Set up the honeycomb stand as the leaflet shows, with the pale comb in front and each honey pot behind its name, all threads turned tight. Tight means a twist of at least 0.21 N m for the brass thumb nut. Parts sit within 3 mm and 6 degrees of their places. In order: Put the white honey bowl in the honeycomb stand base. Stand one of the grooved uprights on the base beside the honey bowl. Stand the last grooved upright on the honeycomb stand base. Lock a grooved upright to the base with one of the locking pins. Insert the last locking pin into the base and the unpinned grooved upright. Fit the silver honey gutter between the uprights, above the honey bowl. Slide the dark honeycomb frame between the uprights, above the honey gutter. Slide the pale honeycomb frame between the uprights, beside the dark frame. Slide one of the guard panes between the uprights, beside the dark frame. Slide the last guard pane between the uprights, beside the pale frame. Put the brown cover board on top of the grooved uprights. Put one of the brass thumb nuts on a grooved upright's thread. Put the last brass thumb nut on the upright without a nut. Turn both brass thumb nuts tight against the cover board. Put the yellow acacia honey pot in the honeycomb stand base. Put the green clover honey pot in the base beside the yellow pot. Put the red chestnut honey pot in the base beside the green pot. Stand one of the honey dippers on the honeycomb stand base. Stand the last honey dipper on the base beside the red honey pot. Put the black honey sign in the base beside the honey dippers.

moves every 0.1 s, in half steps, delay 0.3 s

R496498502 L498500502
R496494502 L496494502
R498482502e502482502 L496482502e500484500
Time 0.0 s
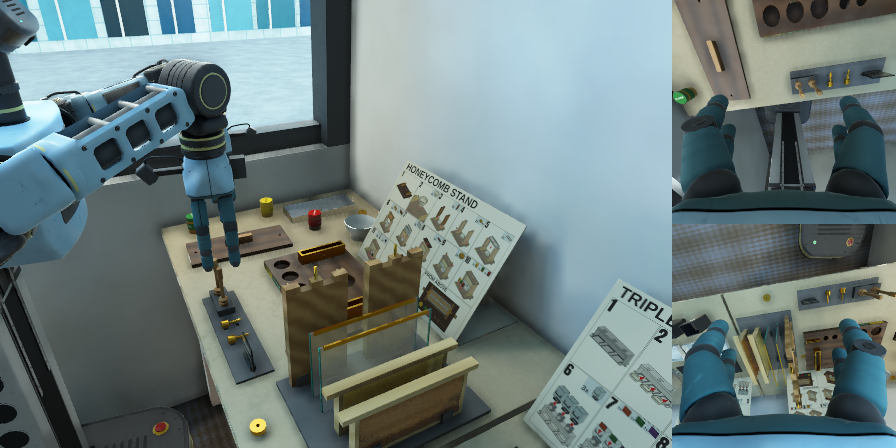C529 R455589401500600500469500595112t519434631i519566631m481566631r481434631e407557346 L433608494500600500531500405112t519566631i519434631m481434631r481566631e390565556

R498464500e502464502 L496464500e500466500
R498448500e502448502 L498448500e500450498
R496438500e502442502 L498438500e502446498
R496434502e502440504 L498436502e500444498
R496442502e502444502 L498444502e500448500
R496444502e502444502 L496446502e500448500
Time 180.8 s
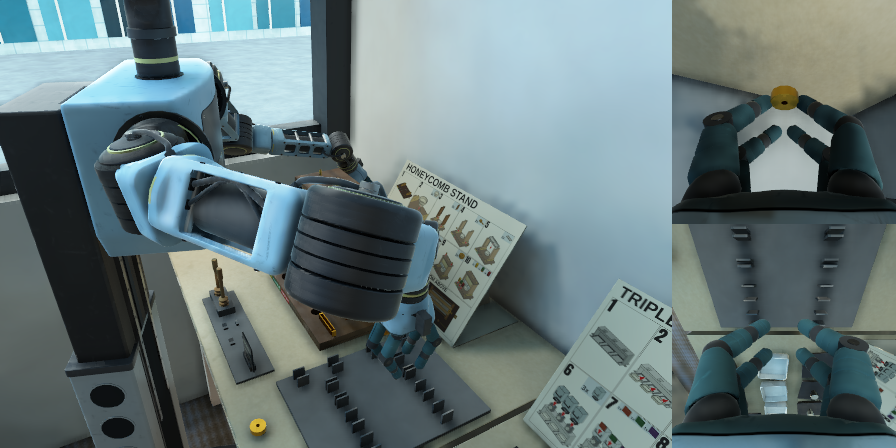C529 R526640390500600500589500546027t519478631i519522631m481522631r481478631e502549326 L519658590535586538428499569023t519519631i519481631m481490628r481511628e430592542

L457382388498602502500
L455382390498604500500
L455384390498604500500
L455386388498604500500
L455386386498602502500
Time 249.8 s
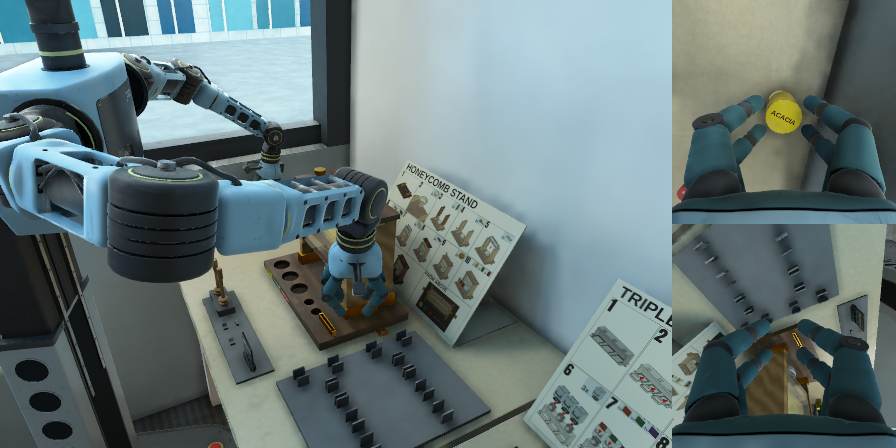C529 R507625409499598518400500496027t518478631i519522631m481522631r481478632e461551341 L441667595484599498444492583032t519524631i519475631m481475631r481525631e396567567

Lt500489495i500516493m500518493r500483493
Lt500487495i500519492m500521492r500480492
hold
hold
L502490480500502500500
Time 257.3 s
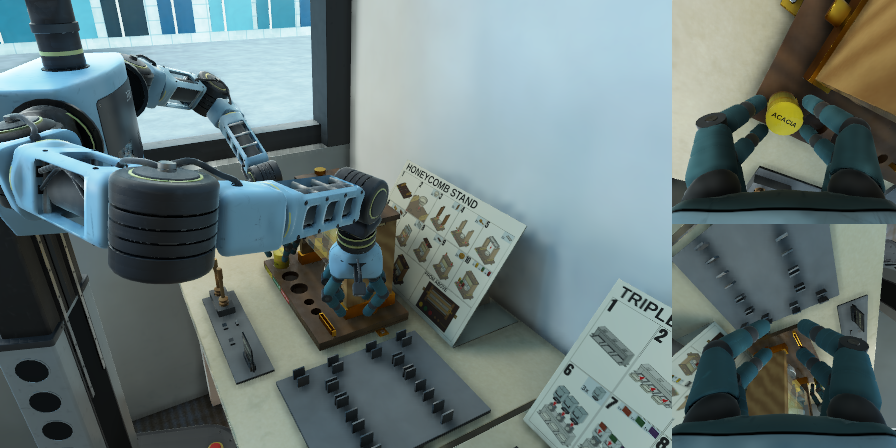C529 R507625409499598518400500496027t518478631i519522631m481522631r481478632e461550341 L462663512511599506584494446036t519526631i519474631m481474631r481527631e413573561

hold
hold
Le496510498
L498498498e482530496
Le468544496
Le460554492
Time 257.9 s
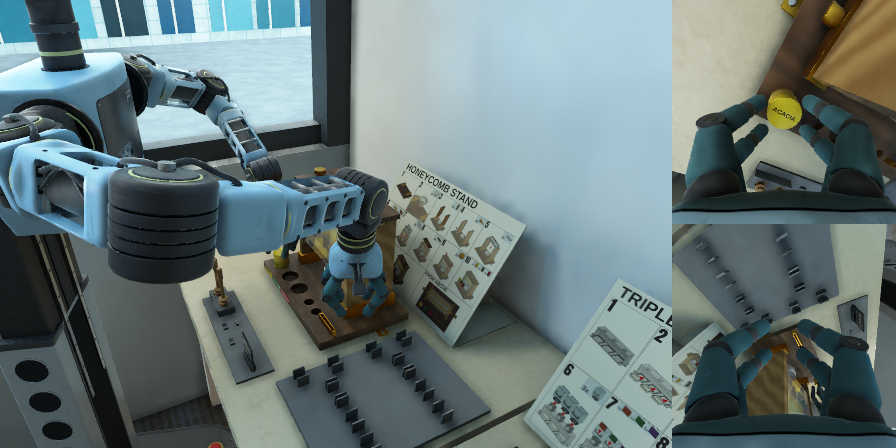C529 R507625409499598518400500496027t518478631i519522631m481522631r481478632e461550341 L462662512510599506584494446036t519526631i519474631m481474631r481527631e412572561

Le458558488
Le456560484
Le456562478
Le454564472
L498500500e454566466
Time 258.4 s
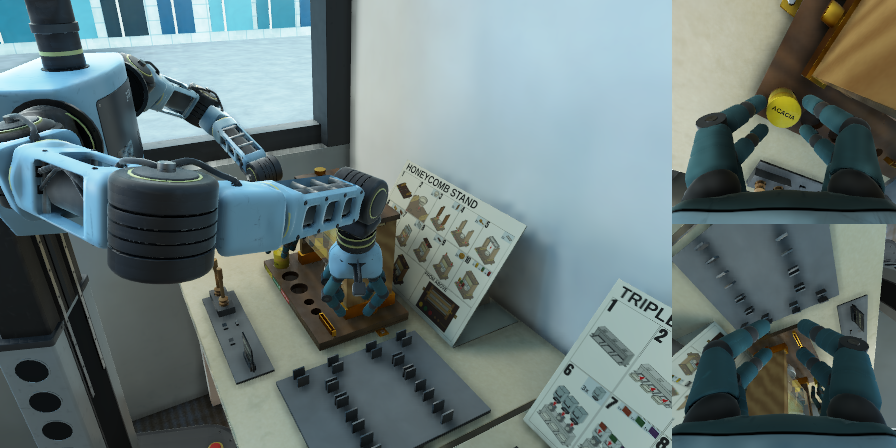C529 R507625409499598518400500496027t518478631i519522631m481522631r481478632e461551341 L462662512510599506584494446036t519526631i519474631m481474631r481527631e404583559

Le452570456
Le450574446
Le450578434
Le452576426
L498500500e468554442
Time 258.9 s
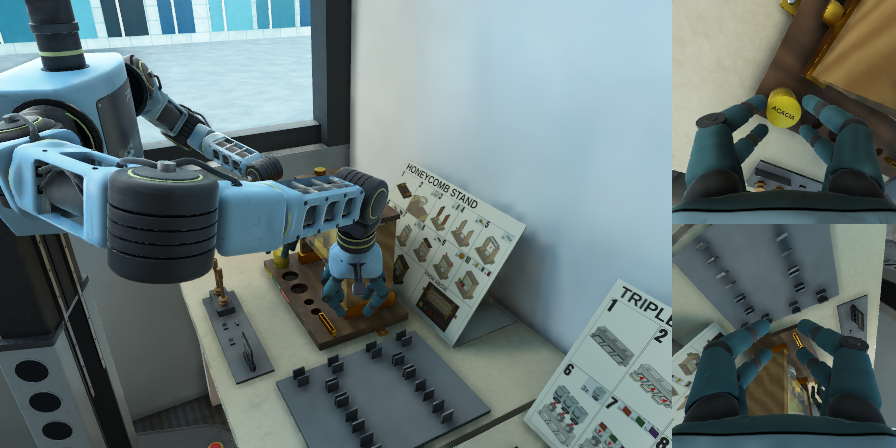C529 R507625409499598518400500496027t518478631i519522631m481522631r481478632e461551341 L462662512510599505584494446036t519526631i519474631m481474631r481527631e396594554

Le484528466
hold
hold
hold
hold
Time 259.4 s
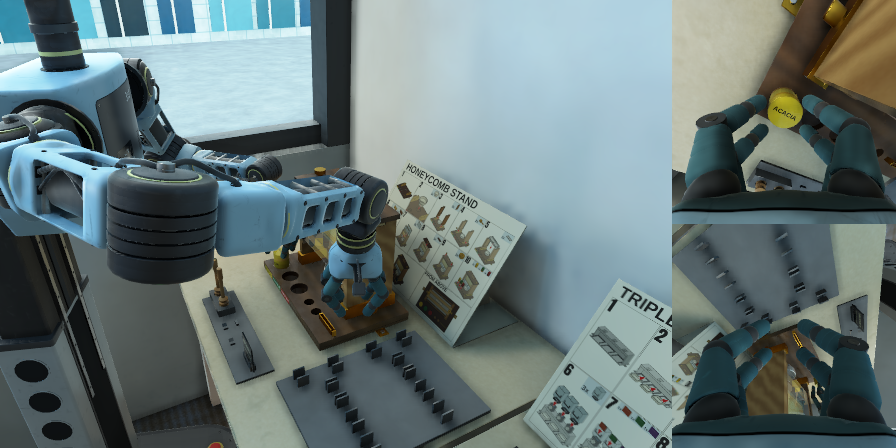C529 R507625408499598518400500496027t518478631i519522631m481522631r481478632e461551341 L462662512510599506584494446036t519526631i519474631m481474631r481527631e387607542

L486482504500494500500t499503500i500496500m500496500r500503501
L472468510500486500500e486480524
L446464524500474500500m500497500e464462542
L422472540500464500500t500501500r500501500
L396482557498448500500
L378488571496434500500e386420539
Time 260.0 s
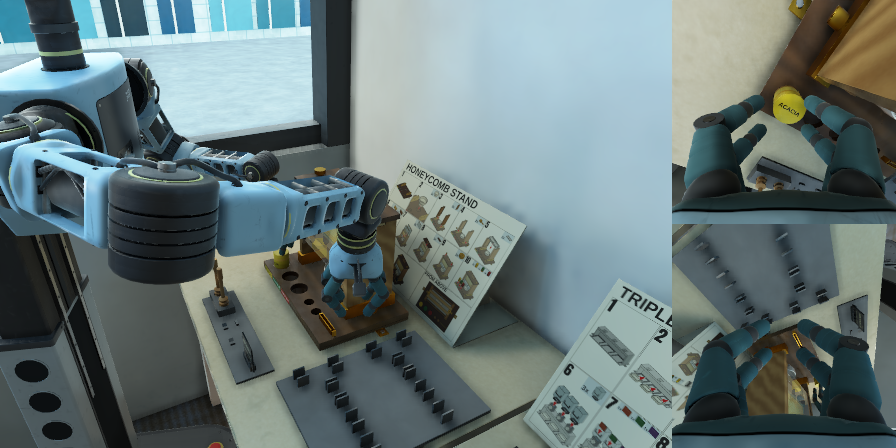C529 R507625408499598518400500496027t518478631i519522631m481522631r481478632e461550341 L458658513510599507588494452042t518529631i519471631m481471631r481529631e384604545

L370494577492422500500e366414519
L371496581490414498500e346432473
L373496585488410496500e332452421
L371496593488406494500e333480363
L369494599492406492500e359506315
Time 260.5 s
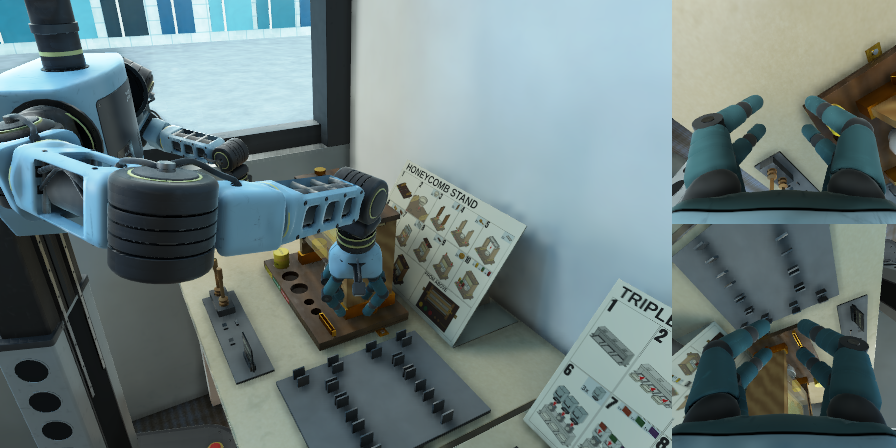C529 R507625409499598518400500496027t518478631i519522631m481522631r481478632e461551341 L434655528509599506600492499043t518529631i519471631m481471631r481529631e359588551

L367496601494406490500e403530287
L369498601496412490500e455548292
L373502599498418492500e503562320
L387508589498432494500e525558376
L404514579500444498500e526540434
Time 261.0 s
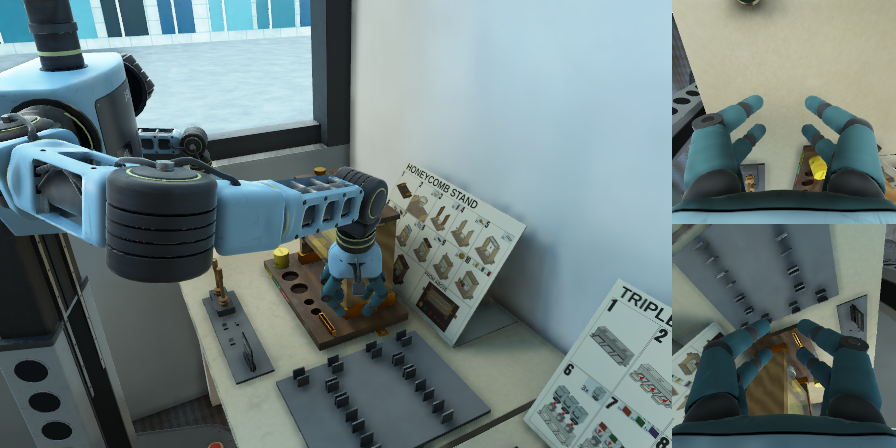C529 R507625408499598518400500496027t518478631i519522631m481522631r481478632e461551342 L408654548513599504577487562043t518529631i519471631m481471631r481529631e332589514

L430522562500460500500
L452526546502474502500
L472522526502486502500
hold
hold
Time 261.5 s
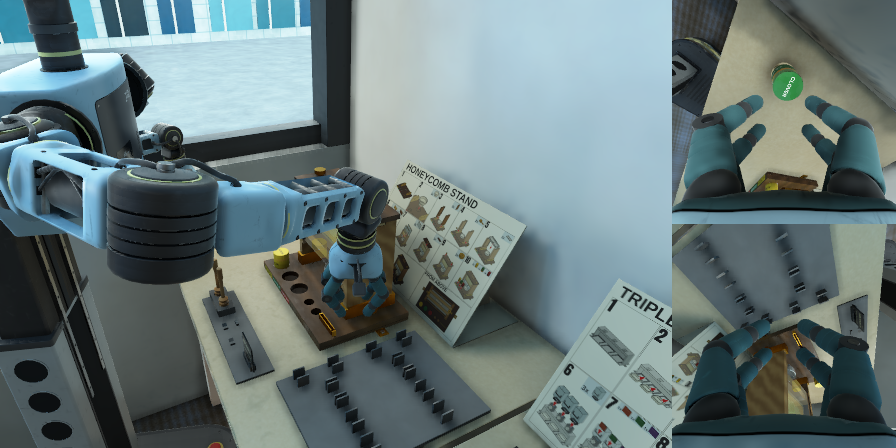C529 R507625409499598518400500496027t518478631i519522631m481522631r481478632e461551342 L389657564514599508547487587043t518529631i519471631m481471631r481529631e335597499

hold
hold
L500520504500498500500
L500538508
L502550508
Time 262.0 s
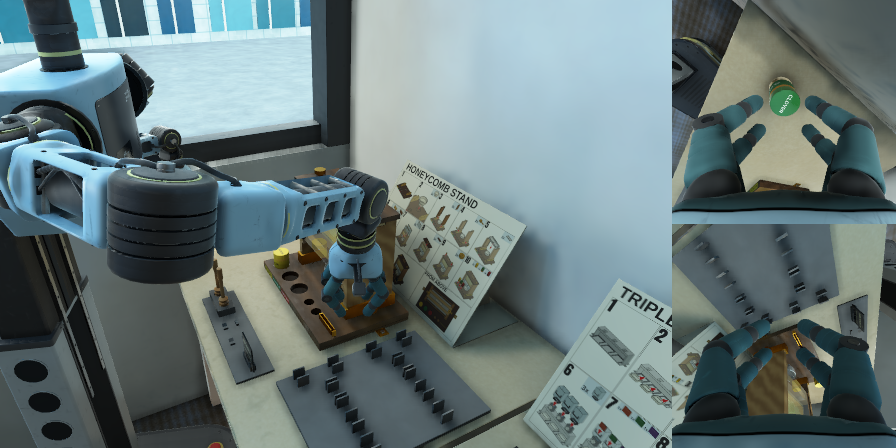C529 R507625408499598518400500496027t518478631i519522631m481522631r481478632e461551342 L388658566513599509545486588043t518529631i519471631m481471631r481529631e336598499

L504548506500498498500t500494500i500506500m500506500r500494500
L504536504t500488500i500512500m500512500r500488500
L500520502t500488500i500512500m500512500r500488500
L498508500t500496499i500507498m500507498r500493498
Lt500493497i500513495m500513495r500487495
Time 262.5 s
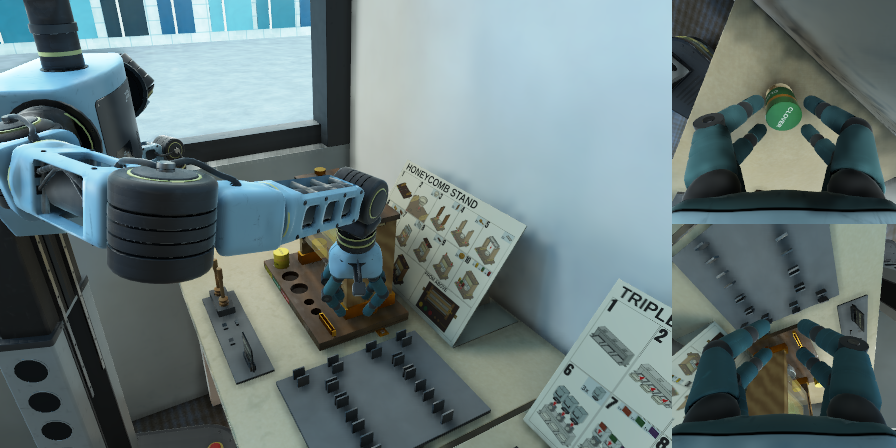C529 R507625409499598518400500496027t518478631i519522631m481522631r481478632e461551342 L389667567513599508544486589032t518523631i519475631m481476631r481524631e338601500

Lt500488495i500520492m500520492r500480492
Li500519492r500480492
Lt500488496
Li500519492m500519492r500480491
hold
Li500520492m500520492r500479491
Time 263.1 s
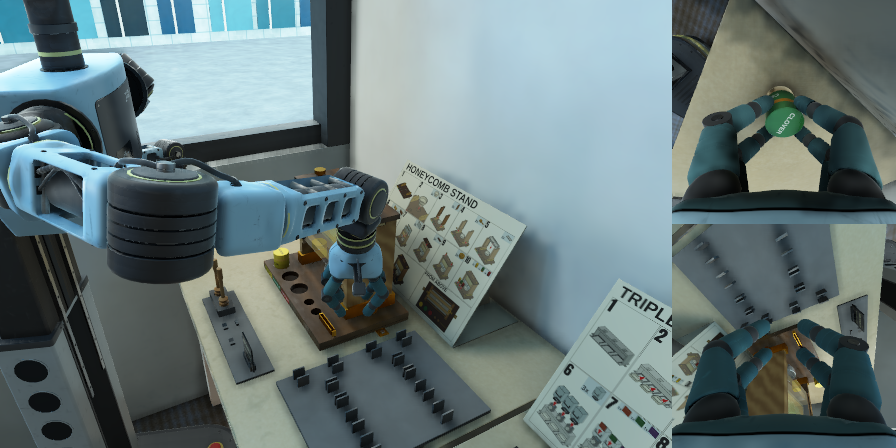C529 R507625409499598518400500496027t518478631i519522631m481522631r481478632e461551342 L389668567513599509544486589019t519517630i519482630m481482630r481518630e338601500

Lt499488495m500520491
L500496498i500521491m500521491
L510484492
L522470480
L548460460500502500500
L572458438
L593462417500504500500e522520482
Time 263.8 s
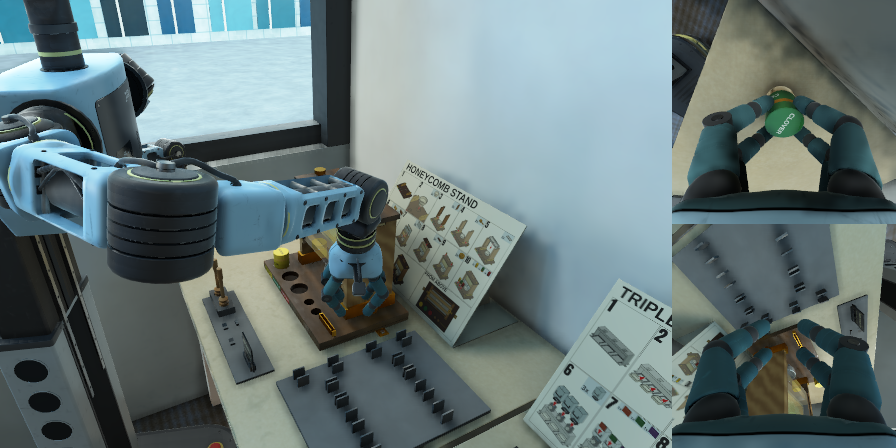C529 R507625409499598518400500496027t518478631i519522631m481522631r481478632e461551342 L390666566513599509544486589019t519517630i519482630m481482630r481518630e338601500

L605468405e532528480
L609472397500504500500
L611474395498506498500e534530506
L611476393498506498500e524520548
L611476393498506498500e527518588
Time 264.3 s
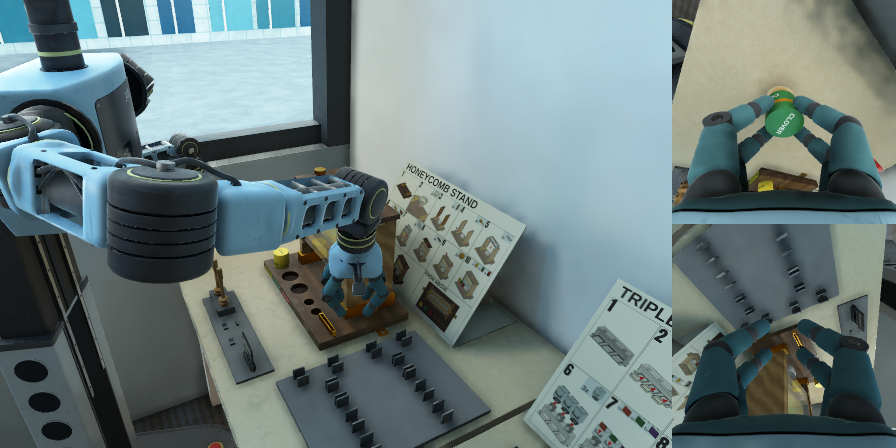C529 R507625408499598518400500496027t518478631i519522631m481522631r481478632e461551342 L410658549513599509545486588019t519517630i519482630m481482630r481518630e343605496

L611478393498506498500e543516626
L611478393498506498500e573520640
L609478393498506500500e607524631
L609478397498506500500e635528599
L611476399496506500500e654528571
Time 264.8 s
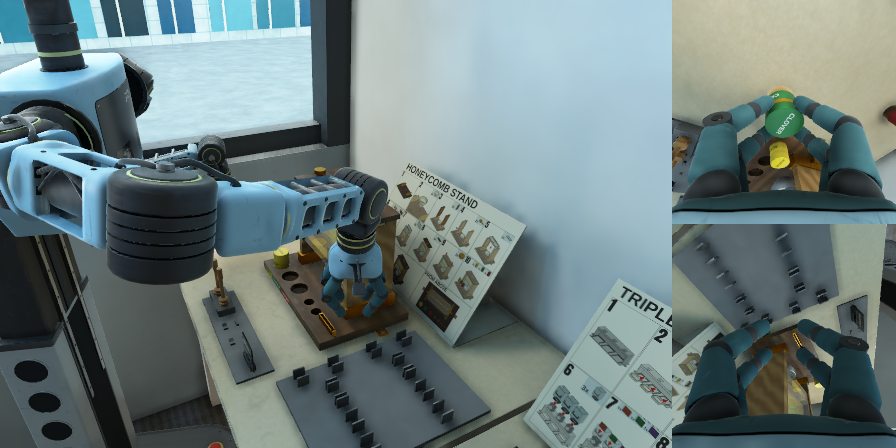C529 R507625408499598518400500496027t518478631i519522631m481522631r481478632e461551342 L434653526514599509549485586019t519517630i519482630m481482630r481518630e351609514

L613478403496506500500e664518551
L607488417e654506535
L596504435498504500500e632496521
L572528460e592488521
L550548476498502498500e560484524
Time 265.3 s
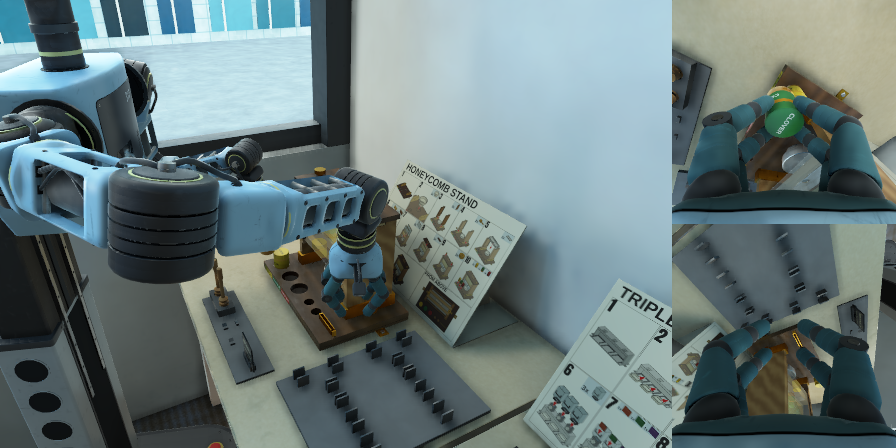C529 R507625408499598518400500496027t518478631i519522631m481522631r481478632e461550341 L459649504514599508552486584019t519517630i519482630m481482630r481518630e383614530

L526556490498502498500e532482528
L510554498e518482528
L500536500e508488520
L498518502
hold
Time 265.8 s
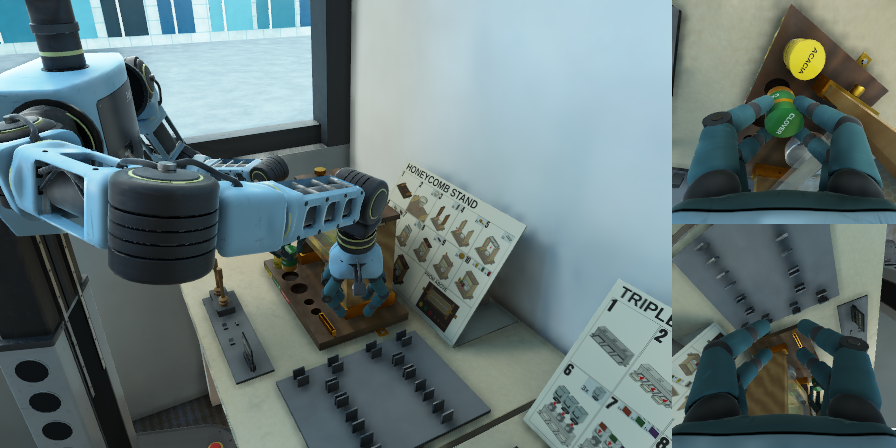C529 R507625408499598518400500496027t518478631i519522631m481522631r481478632e461551341 L470658498514599508553486583019t519517630i519482630m481482630r481518630e397612534

hold
hold
L498500502496498502500
L496500502492494504500e504492510
L496504502
L498506502e508488514
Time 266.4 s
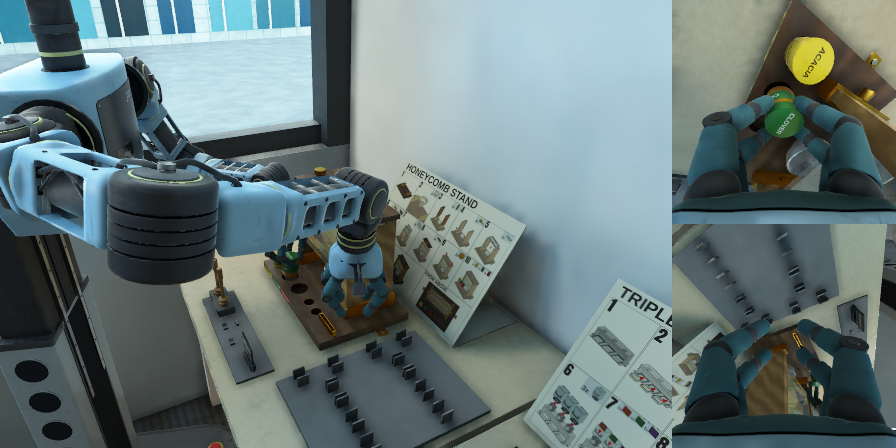C529 R507625408499598518400500496027t518478631i519522631m481522631r481478632e461551341 L470661499514599508553486583019t519517630i519482630m481482630r481518630e397611536

L498508500e506492510
L498508500
L498510500i501521491m501521491r501478490
L498512500
L498512500
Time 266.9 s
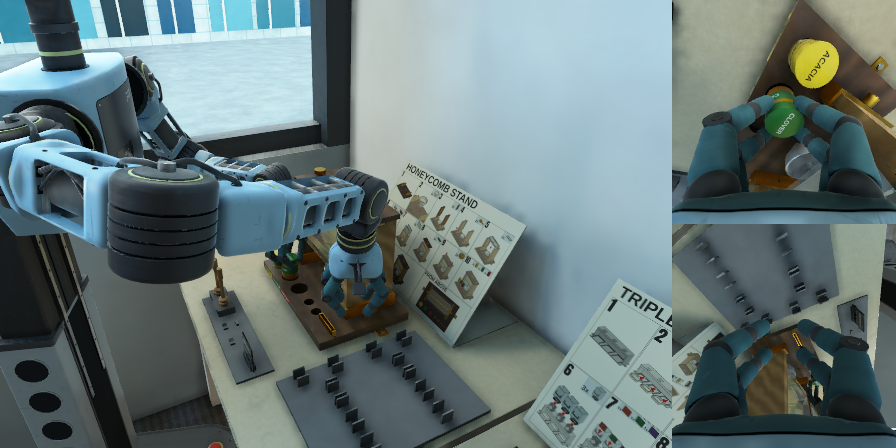C529 R507625408499598518400500496027t518478631i519522631m481522631r481478632e461550341 L469662499512599504551490585019t519517630i519482630m481482630r481518630e398609538

L498514500
L498512500
L498510500
hold
hold
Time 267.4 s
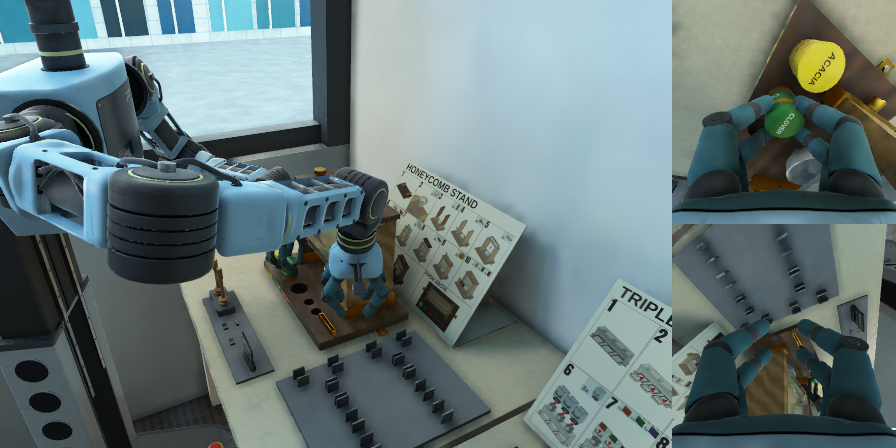C529 R507625408499598518400500496027t518478631i519522631m481522631r481478632e461550341 L469665499512599504551490585019t519517630i519482630m481482630r481517630e398609538

hold
L498502502t500494498i500511496m500511496r500489496
Lt500501500i500499500m500501500r500501500
Lt500502500i500498500m500498500r500502500
Lt500504500i500496500m500496500r500504500
Lt500504500i500496500m500496500r500504500
hold
Lm500498500
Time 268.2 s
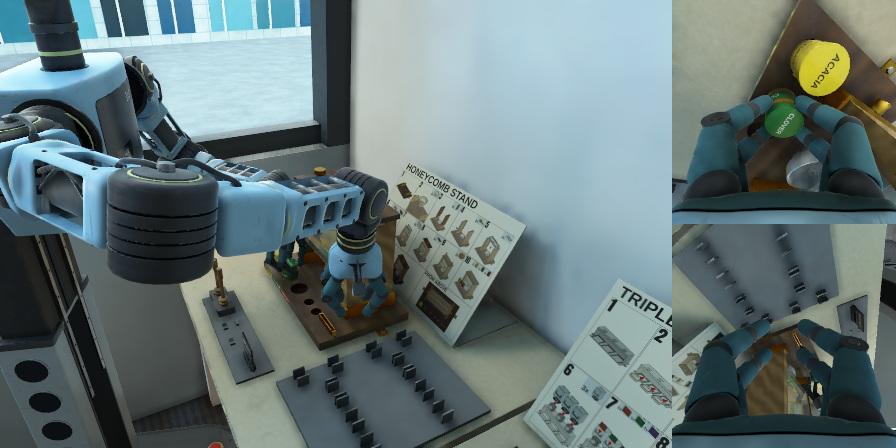C529 R507625408499598518400500496027t518478631i519522631m481522631r481478632e461550341 L469666499512599504551490585023t519519630i519480630m481480630r481520630e398609537

Lt500501500r500501500
Lt500502501i500498500m500498500r500502500
Lt500503501
L498488500t500506501i500495501m500495501r500506501
L496470498
L480456508498502500500m500496500
L454454524498508502500i500498500
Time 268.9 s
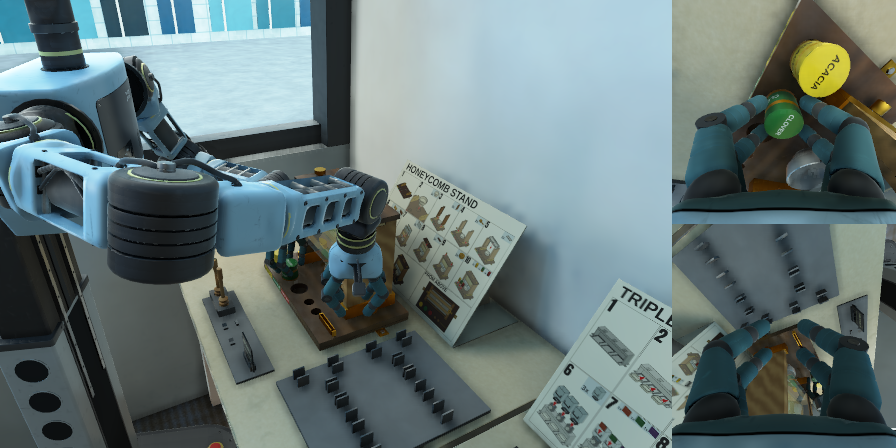C529 R507625408499598518400500496027t518478631i519522631m481522631r481478632e461550341 L469667499512599504551490585034t519525631i519475630m481475631r481525630e398609537

L434460548496520504500
L426464572496536506500
L441472596494552510500t500501500
L465478616496568512500
L497486630496580514500
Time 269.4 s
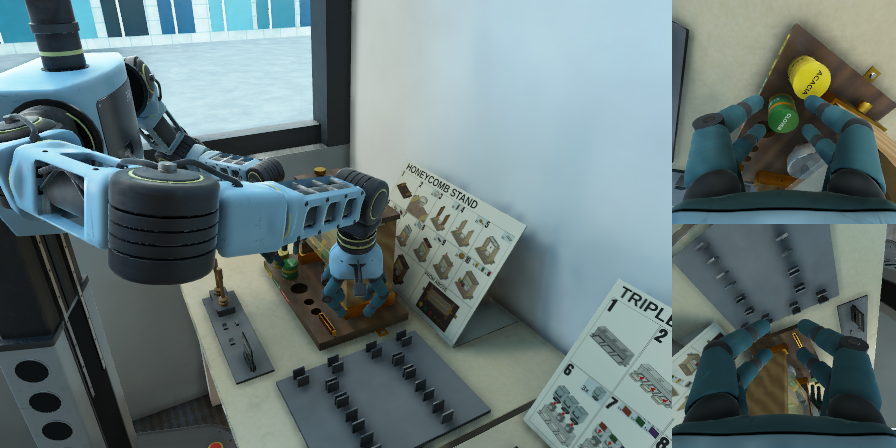C529 R507625408499598518400500496027t518478631i519522631m481522631r481478632e461550341 L462658504512599502557492582042t519529631i519471631m481471631r481529631e390602547

L527492640498588516500
L551498644498590516500
L565502644500590516500
L573504640502576516500
L579506636504558514500
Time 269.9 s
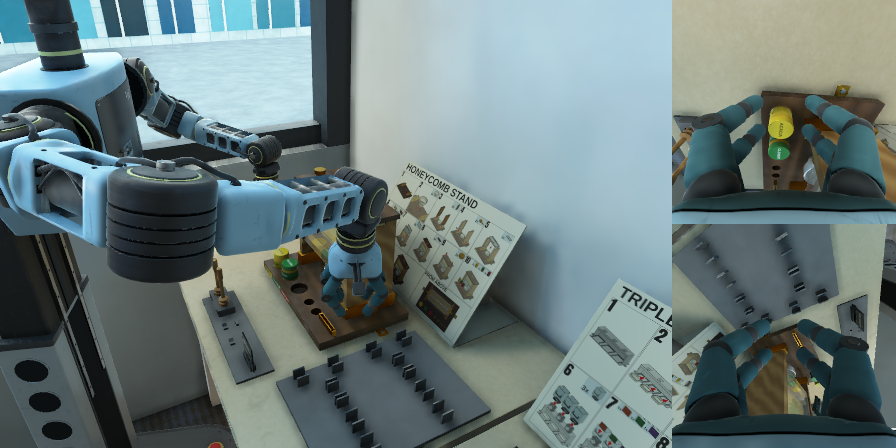C529 R507625409499598518400500496027t518478631i519522631m481522631r481478632e461551341 L458655526503600496589500546043t519530631i519471631m481470631r481529631e387587559

L581510627506536512500
L579512618506518510500
L567510598508506508500
L550508574
L530506546
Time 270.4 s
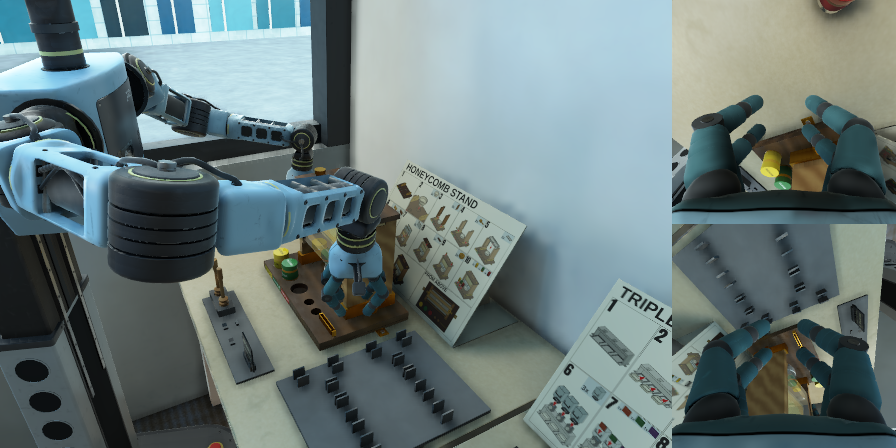C529 R507625409500598518400500496027t518478631i519522631m481522631r481478632e461550341 L475657560488599497599512495043t519530631i519471631m481470631r481529631e409588555

L514502522
L504500508
hold
L498500500502500500500
L498500498
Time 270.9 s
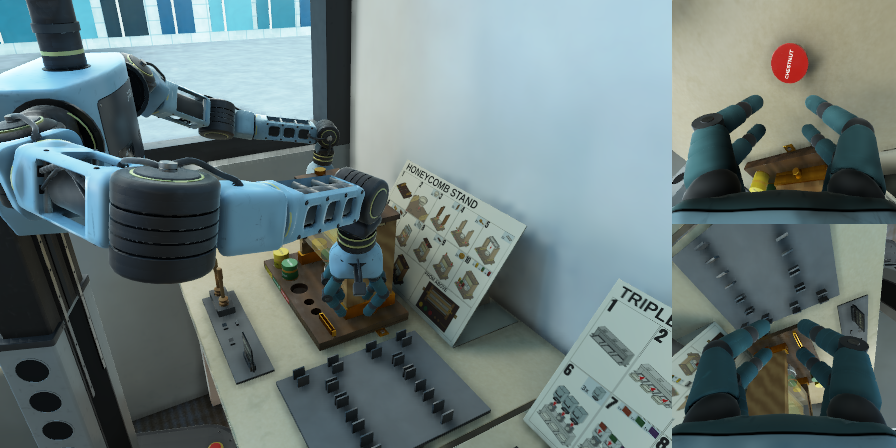C529 R507625409499598518400500496027t518478631i519522631m481522631r481478632e461550341 L484658573485599500599515494043t519530631i519471631m481470631r481529631e421587550

hold
hold
hold
hold
L496498498
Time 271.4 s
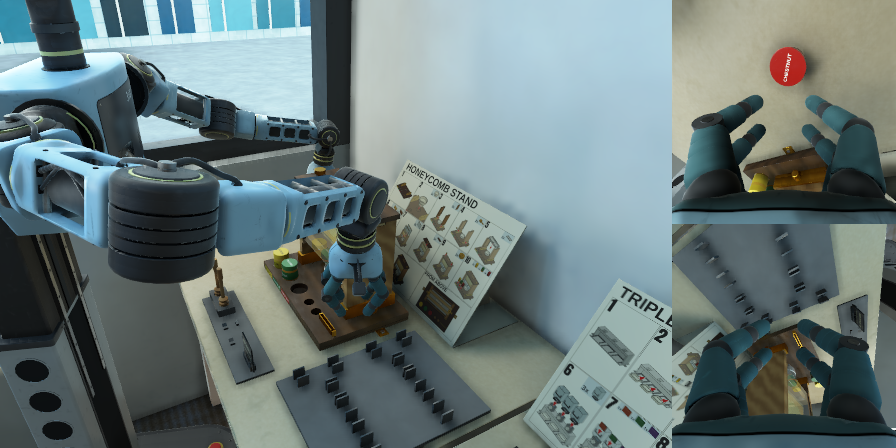C529 R507625409499598518400500496027t518478631i519522631m481522631r481478632e461550341 L484658573485599501599515494043t519530631i519471631m481470631r481529631e421587549

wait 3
L500486508506506500500
L504478520514514500500
L504480534520520498500
L504492540524524496500
L502506538522522496500
L500516532520518496500
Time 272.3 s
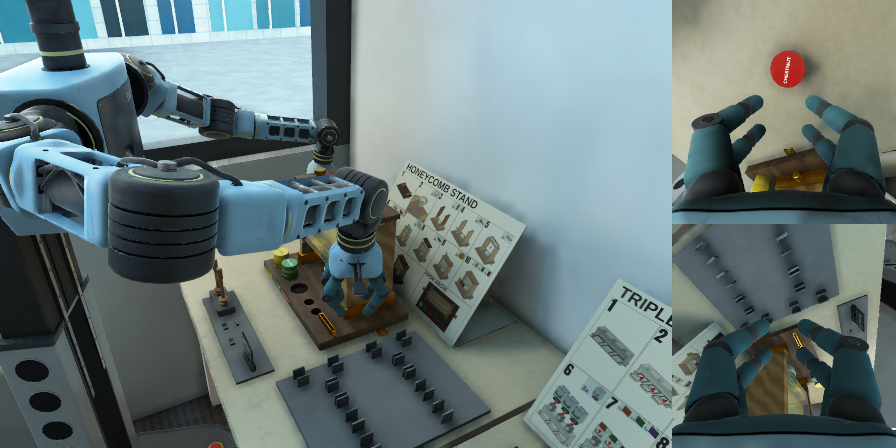C529 R507625409499598518400500496027t518478631i519522631m481522631r481478632e461550341 L484656575485599506598516490043t519530631i519471631m481470631r481529631e420586551

L498514520512512498500
hold
hold
hold
hold
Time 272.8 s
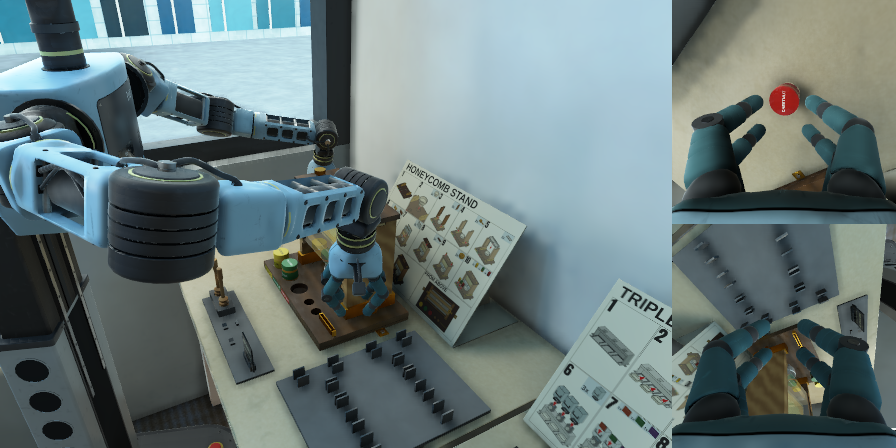C529 R507625409499598518400500496027t518478631i519522631m481522631r481478632e461550341 L485658582489597520597516480043t519530631i519471631m481470631r481529631e419586551

L496518504
L494536508
L494548510
L494546510t500494500i500506500m500506500r500494500
L494534506502502498500t500488500i500512500m500512500r500488500
L496518502t500488500i500512500m500512500r500488500
